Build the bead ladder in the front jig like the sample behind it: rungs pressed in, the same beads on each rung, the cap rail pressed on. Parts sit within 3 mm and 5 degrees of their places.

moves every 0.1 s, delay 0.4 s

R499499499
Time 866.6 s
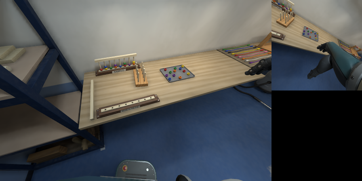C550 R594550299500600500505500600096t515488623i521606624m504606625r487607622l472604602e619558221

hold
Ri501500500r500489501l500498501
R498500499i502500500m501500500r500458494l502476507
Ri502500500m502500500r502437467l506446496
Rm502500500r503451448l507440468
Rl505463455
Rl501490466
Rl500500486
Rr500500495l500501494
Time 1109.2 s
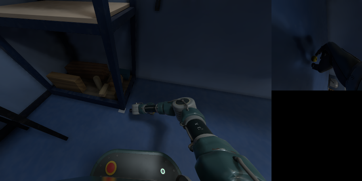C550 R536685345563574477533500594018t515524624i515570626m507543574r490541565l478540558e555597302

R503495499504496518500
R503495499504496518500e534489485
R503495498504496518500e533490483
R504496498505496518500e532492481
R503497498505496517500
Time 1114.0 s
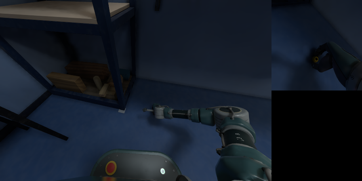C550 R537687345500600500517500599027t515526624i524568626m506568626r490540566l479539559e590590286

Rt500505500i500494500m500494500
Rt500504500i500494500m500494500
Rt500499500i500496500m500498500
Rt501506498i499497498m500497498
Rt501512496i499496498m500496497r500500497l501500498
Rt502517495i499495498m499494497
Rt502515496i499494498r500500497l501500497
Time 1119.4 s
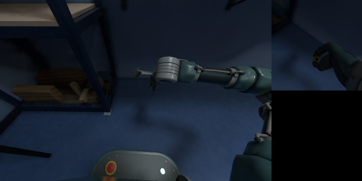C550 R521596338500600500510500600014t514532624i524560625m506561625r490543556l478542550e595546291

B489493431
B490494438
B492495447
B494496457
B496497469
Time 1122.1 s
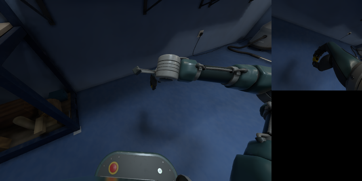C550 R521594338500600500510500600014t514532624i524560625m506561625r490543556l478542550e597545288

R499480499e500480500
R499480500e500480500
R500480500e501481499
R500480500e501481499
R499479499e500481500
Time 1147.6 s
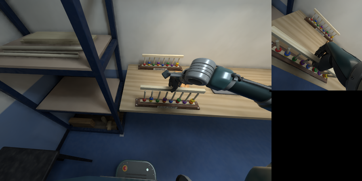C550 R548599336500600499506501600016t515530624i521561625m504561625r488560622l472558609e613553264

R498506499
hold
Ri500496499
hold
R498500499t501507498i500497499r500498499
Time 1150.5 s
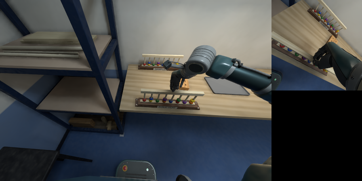C550 R548596334498598479509521597001t515538624i521552625m504556625r488553622l472556609e611550268

R499513498t501506498i500499500m500499500
R499516498t501505499i500501501m500501501
R499519497t502505498
R499522496t502510497i500502501m500502501
Rt503516494i500499499m501500500
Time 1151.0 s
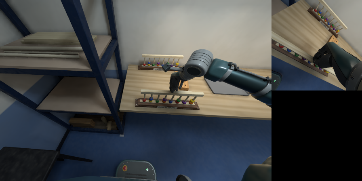C550 R548599335498598480509520598000t514540624i521547624m504550624r488551622l472553609e611552269

R500522496t504522493i500497498m500499500
hold
hold
R499509496t504521493
R499496495t503511495i500504501m500506501r499506501l499506501
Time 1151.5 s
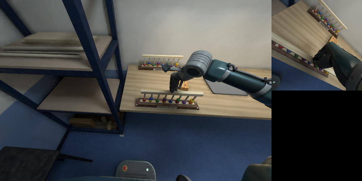C550 R549600337497598481509519598000t513537625i521544623m505549623r488551622l472553609e611553270

R501481497t502492499i501517502m500513501r500513500l499512501
R505468499502500499500t502479500i500520501m499524502r500517500l500520500
R516465501507500499500t501477501i500520500m500519501r500518499
R527471503511500499500i499514500m500512500r500512500
R532476505512500499500t500494500l501505499
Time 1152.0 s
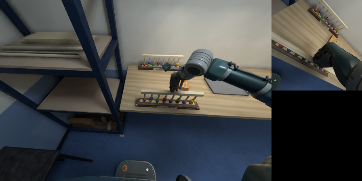C550 R549598335498598479509521597000t514543623i522551625m504552624r487554622l472556610e611551268

R529480505510500499500
R521485505508500499500
R514490503506500500500l500501500
R506495501
hold
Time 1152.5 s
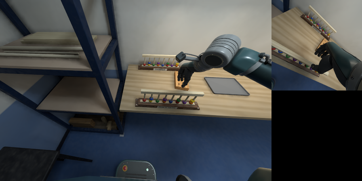C550 R559584337499600492509509599039t515520624i521574625m504574625r487574622l472575609e615550260

hold
hold
hold
hold
hold
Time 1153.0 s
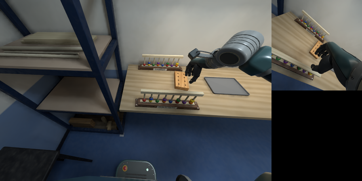C550 R566580339500600500509500600040t515519624i521574625m504574625r487575622l473577609e616550254

R499499499
hold
hold
hold
hold
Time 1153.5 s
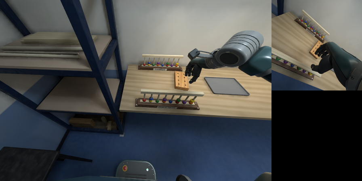C550 R566580339500600500509500600040t515519624i521574625m504574625r487575622l473577609e617550254

hold
hold
hold
hold
hold
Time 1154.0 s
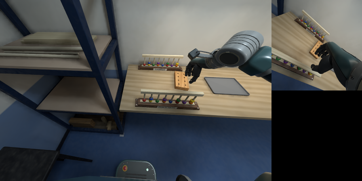C550 R566580339500600500509500600040t515519624i521574625m504574625r487575622l473577609e617550254

done
